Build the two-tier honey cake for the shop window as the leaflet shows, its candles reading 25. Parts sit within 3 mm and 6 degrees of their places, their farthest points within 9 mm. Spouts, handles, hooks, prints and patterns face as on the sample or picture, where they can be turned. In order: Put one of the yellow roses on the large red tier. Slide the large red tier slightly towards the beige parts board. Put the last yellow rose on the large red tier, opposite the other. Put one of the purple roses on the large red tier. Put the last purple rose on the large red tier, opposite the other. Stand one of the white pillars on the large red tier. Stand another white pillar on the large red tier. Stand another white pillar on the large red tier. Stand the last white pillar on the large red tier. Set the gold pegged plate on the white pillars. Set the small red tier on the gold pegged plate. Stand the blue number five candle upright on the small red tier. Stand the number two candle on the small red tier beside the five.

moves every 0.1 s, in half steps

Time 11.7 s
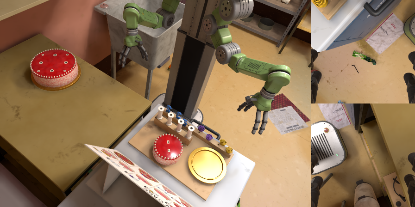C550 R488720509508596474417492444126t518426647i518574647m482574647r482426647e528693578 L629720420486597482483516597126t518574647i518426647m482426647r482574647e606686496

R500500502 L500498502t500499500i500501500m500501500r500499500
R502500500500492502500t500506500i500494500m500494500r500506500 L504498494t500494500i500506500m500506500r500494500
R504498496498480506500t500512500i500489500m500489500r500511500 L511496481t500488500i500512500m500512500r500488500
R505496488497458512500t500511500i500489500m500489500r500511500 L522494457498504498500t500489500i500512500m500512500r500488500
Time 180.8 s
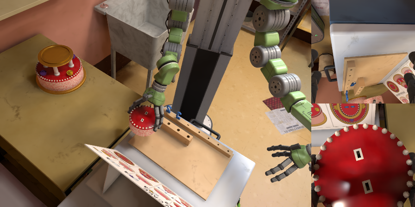C550 R504714410469586461422501563125t519429647i518570647m482568647r482432647e537695503 L640721365442581505457475413126t519574646i518426646m482426646r482574646e654675436

R413474568502540502500
R413472568500540500500
R413474570500542500500
R413472570500542502500
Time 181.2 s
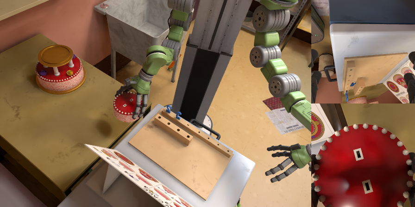C550 R486709424459586471443501582125t519429647i518570647m482568647r482432647e535693505 L640721365442581505457475413126t519574646i518426646m482426646r482574646e654675436

R413474570502542502500
R413474568502540500500
R411472568500540500500
R411472568500542502500
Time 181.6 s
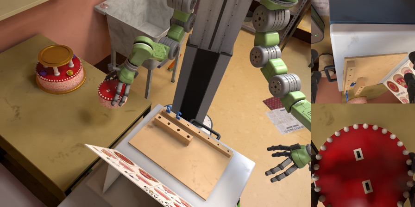C550 R467704438453587484469501595125t519429647i518570647m482568647r482432647e531690504 L639721365442581505457475413126t519574646i518426646m482426646r482574646e654675436

R413472568502542502500
R415472566502540502500
R413472568500540502500
R413474568500540502500
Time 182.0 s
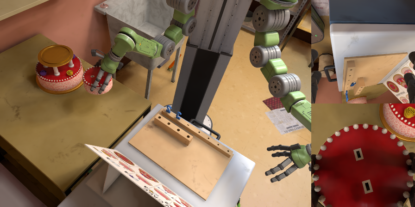C550 R449699452450586499498500600125t519429647i518570647m482568647r482432647e523686501 L639721365442581505457475413126t519574646i518426646m482426646r482574646e654675436

R413472568500540500500
R413472568500540500500
R415472566500540502500
R415474566502540502500
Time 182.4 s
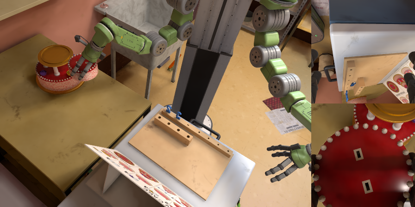C550 R431694465452587513527500596125t519429647i518570647m482568647r482432647e512680498 L639720365442581505457475413126t519574646i518426646m482426646r482574646e654675436

R413476566502540502500
R413480568500540502500
R413484568500540502500
R413486566500540502500
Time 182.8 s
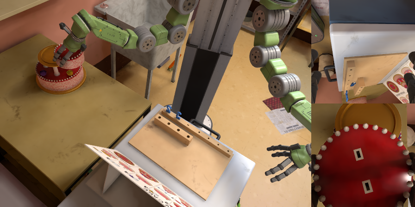C550 R412690479458587527554499584125t519429647i518570647m482568647r482432647e497673496 L639720365442581505457475413126t519574646i518426646m482426646r482574646e654675436

R415486566500538502500
R417486566500538502500
R424500557500534502500
R438518547500528502500
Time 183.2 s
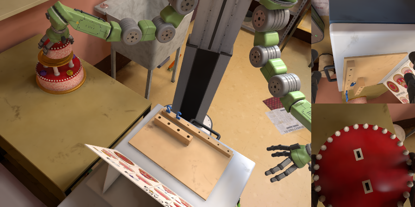C550 R395689493467586538574499567125t519429647i518570647m482568647r482432647e481664496 L639720365442581505457475413126t519574646i518426646m482426646r482574646e654675436

R465530528500516502500
R487530513
R502518500
R504504500500500502500
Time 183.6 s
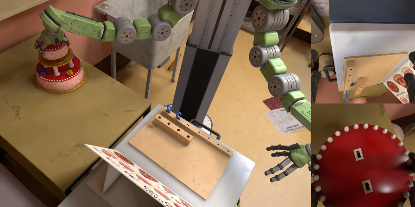C550 R390695496470586541579499561125t519429647i518570647m482568647r482432647e478665497 L639720365442581505457475413126t519574646i518426646m482426646r482574646e654675436

hold
hold
hold
hold
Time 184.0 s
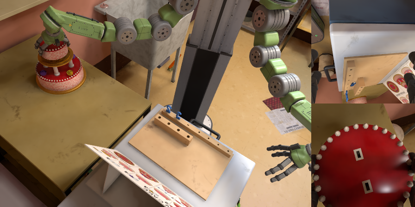C550 R390695496470586541579499561125t519429647i518570647m482568647r482432647e478665497 L639720365442581505457475413126t519574646i518426646m482426646r482574646e654675436

R506496500
R508494500
hold
hold
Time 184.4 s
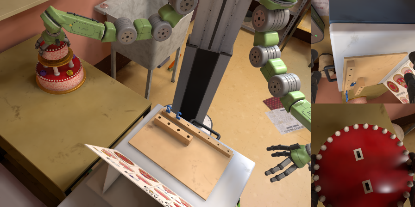C550 R390695496470586541579499561125t519429647i518570647m482568647r482432647e478665497 L639720365442581505457475413126t519574646i518426646m482426646r482574646e654675436

Rt499512503i500484504m500478504
hold
R504500500
R504508500498500502500
R504516500
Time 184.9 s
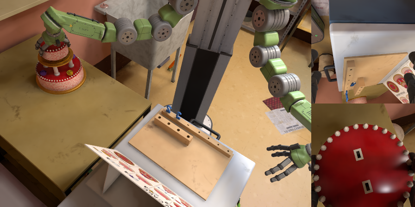C550 R390696496469586540579500561125t518429647i518570647m482568647r482432647e478666497 L639720365442581505457475413126t519574646i518426646m482426646r482574646e654675436

R504516502
R504514502
R504512502
R504508500
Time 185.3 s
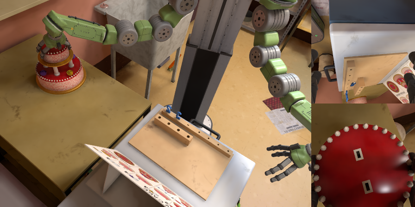C550 R391700496469586540579500561125t518429647i518570647m482568647r482432647e479669497 L639720365442581505457475413126t519574646i518426646m482426646r482574646e654675436

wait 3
R502498502t500509502i500488503m500484503r500515503
R502496502t500503501i500496501m500495501r500505501
Rt500499500i500501500m500501500r500499500
Rt500498500m500501500r500499500
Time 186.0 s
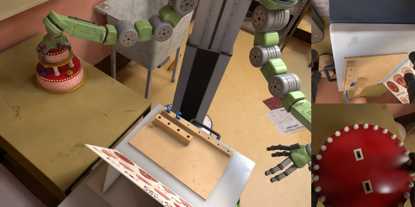C550 R391700496469586540579500561126t518427647i518572646m482570647r482430647e479669497 L639720365442581505457475413126t519574646i518426646m482426646r482574646e654675436

Rt500498500i500501500m500502500r500498500
Rt500498500i500501500m500502501r500498501
Rt500495498i500505498m500506498r500493498
Rt500490493i500512493m500511494r500488494
R502498502t500492494i500510494m500510494r500489494
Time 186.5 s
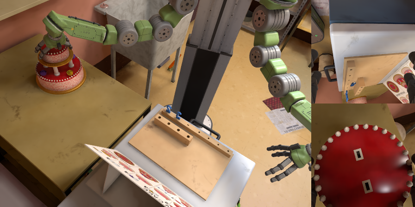C550 R391700496469586540579500561126t518419643i518580643m482578644r482421644e479669497 L639720365442581505457475413126t519574646i518426646m482426646r482574646e654675436

Ri500506496
Ri500502499m500504498r500497498
hold
hold
R502484502
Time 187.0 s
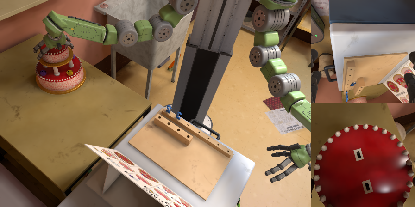C550 R391700496469586540579500561126t518416640i518584641m482584641r482416641e479669497 L639720365442581505457475413126t519574646i518426646m482426646r482574646e654675436

R502466502
R506442500
R514428495498500502500t500502502i500497502m500497502r500502502
R543434478492498506500t500507505i500495503m500495503r500508505
